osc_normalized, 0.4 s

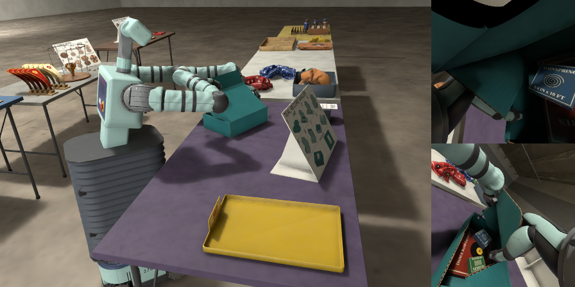R 502 -43 185, 41 1 -91, 91 0 41, 52, tips 11 11 105, 24 77 105, 3 74 105. L 743 7 78, -4 -11 -99, -80 60 -3, 60, tips 18 0 104, 18 -72 105, 4 -74 105. Base. Camera -165 -1576 698, 36 83 -43, 90 -42 -6

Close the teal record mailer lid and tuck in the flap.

[0.012, -0.079, 0.027, 0.000, 0.000, 0.000, -0.24, 0.010, -0.034, -0.003, -0.019, -0.007, -0.005, 0.000, 0.000, 0.000, 0.005, 0.049, 0.109, 0.000, 0.000, 0.000, -0.34, -0.025, -0.021, 0.000, 0.001, -0.006, 0.000, 0.000, 0.000, 0.000, 0.000, 0.000, 0.000]
